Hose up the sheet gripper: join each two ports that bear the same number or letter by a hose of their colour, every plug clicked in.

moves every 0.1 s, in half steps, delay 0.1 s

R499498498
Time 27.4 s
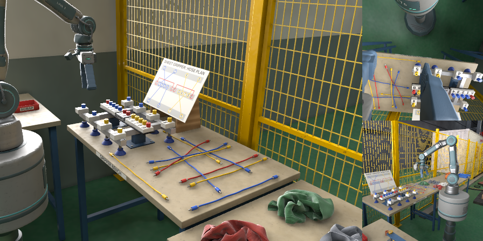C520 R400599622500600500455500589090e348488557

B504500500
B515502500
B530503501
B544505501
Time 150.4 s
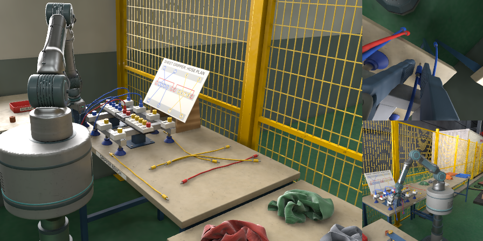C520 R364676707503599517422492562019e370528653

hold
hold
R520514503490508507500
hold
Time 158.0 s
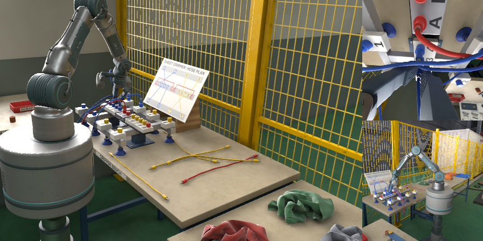C520 R413645722479591535408495460010e405516639

hold
hold
hold
R500512497
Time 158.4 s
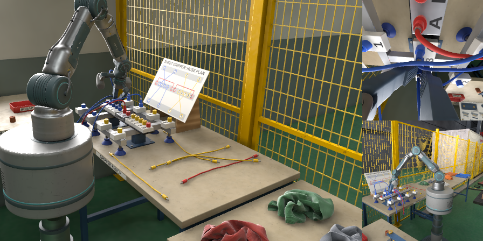C520 R413646722479591535408495460010e405516639

R500516497
R499518496
R500522497
R500528497
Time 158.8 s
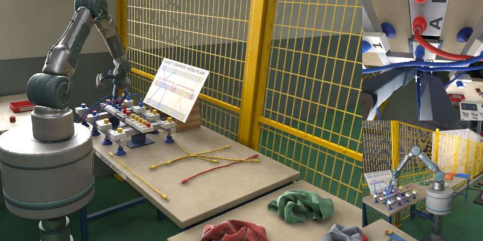C520 R413647722479591536408495460010e405517640

R500530497
R499524496
hold
hold
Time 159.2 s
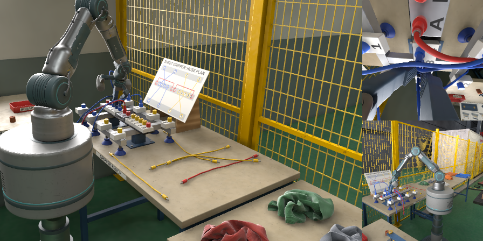C520 R413648722479591536408495460010e405518641

hold
R499514496
R499504496
R499498496
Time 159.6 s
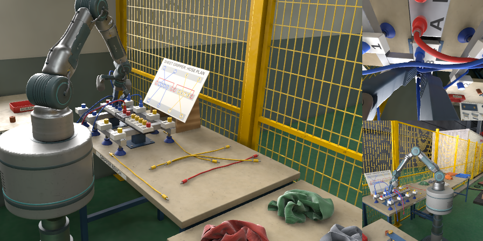C520 R413648722479591536408495460010e405517640

R499494496
R499492496
hold
hold
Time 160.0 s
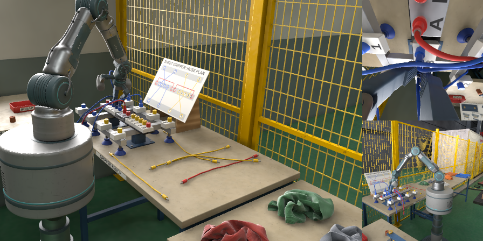C520 R413648722479592535408494460010e405517640

R499492496500500500510
hold
hold
hold
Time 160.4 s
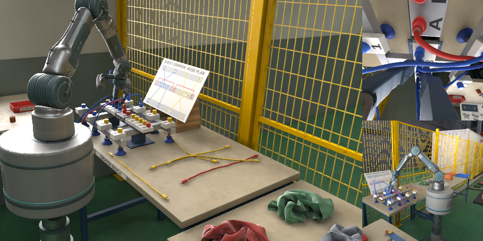C520 R413648722480592534408494460018e405517640

R498498497
R495496496
R496486488502498499503
R505466472
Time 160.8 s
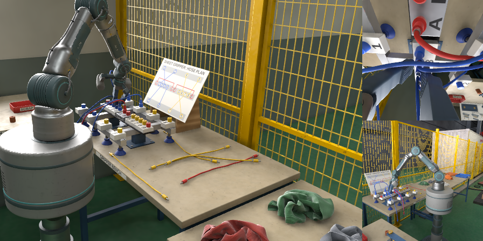C520 R413647722479592534408494460021e405516640

R509444451498510504500
R504426430489532513500
R488426422481552521500
R470436428474566526500
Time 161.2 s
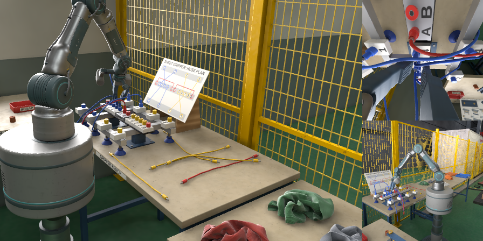C520 R414640716480592535407493464024e403509631

R460456438470570524500
R457476447470570519500
R457490450469564512500
R461500452469560505500
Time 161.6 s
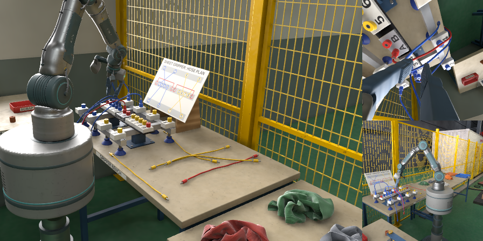C520 R407628701479594527405474517024e397500620

R463504452470556499500
R463510452473552493500
R466512453475548489500
R467512455478544484500
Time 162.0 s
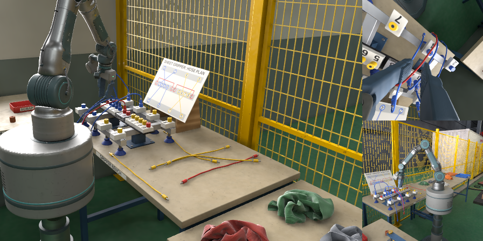C520 R400629692488598515420481558024e391498617

R473510463483538483500
R478508469488528487500
R486504481493518490500
R495502489
